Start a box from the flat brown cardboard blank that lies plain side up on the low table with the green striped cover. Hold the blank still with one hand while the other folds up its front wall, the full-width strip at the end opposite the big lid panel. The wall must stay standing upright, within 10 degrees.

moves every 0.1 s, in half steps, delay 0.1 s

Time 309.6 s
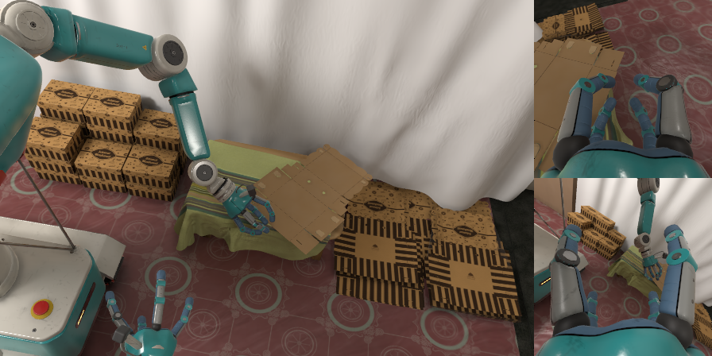C551 R464701337483515597593535511126t500427623i572500623m500572623r428500623e402700271 L521752413579553469505445417037t500527623i523500624m500477623r477500623e453671473

L513522482496464489500t500495498i493500497m500507497r507500497
L513522485494464489500t500486495i484500492m500516492r515500492e488548431
L513522485494464489500t500499500i501500500m500499500r499500500e482548426
L515522486495464488500t500502502i507500503m500493503r493500503e471556421
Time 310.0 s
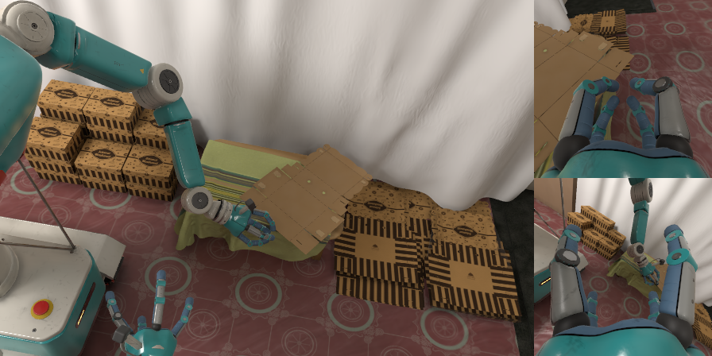C551 R464701337483515597593535511126t500427623i572500623m500572623r428500623e402700271 L524757410588546491523441423020t500519621i514500620m500486620r486500620e451682460

L515526489496464489500i512500505e465556413
L514522493497466492500e469540411
L511516494497472492500
L504510495498484496500
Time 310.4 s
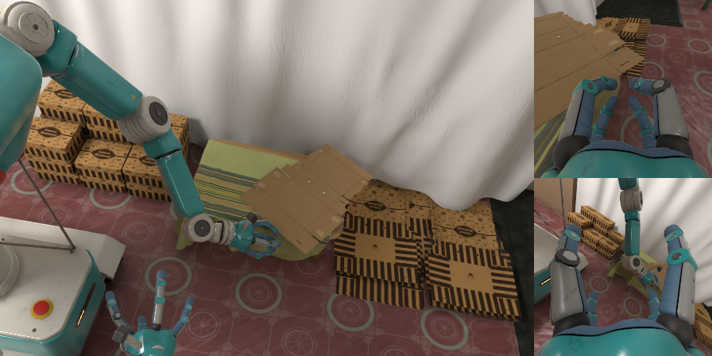C551 R464701337483515597593535511126t500427623i572500623m500572623r428500623e402700271 L527763408591539514538436433027t500521623i520500623m500480623r480500623e444693442

L501500498
hold
hold
L522498511500498500500t500497500i498500500m500502500r502500500
